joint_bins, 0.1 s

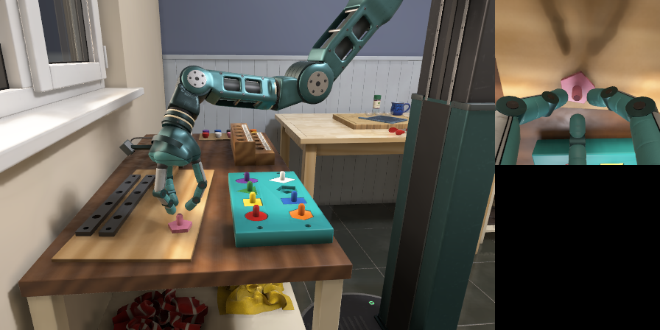R joints -14 34 63 29 -68 132, 589 177 864, 0 0 -100, -53 -84 0, 26, tips 0 -21 152, 18 11 153, -19 11 153. Torso joints 725. Base. Camera 517 827 1154, -10 -95 -31, -99 11 1

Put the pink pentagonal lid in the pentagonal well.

128 128 125 128 130 127 44 128 128 128 128 128 128 128 128 128 128 128 128 128
